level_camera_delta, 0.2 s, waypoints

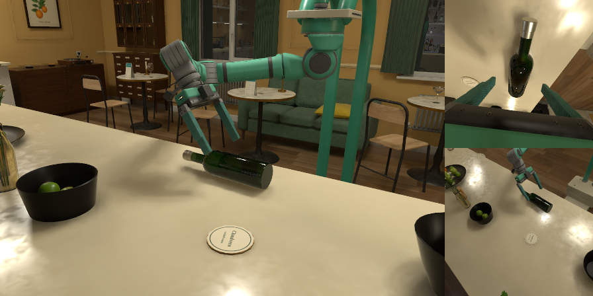R 0 288 865, 47 82 -32, 56 0 83, 128. Camera 390, 0 33 94, 100 -1 0

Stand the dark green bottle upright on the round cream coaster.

R504506498500500500500
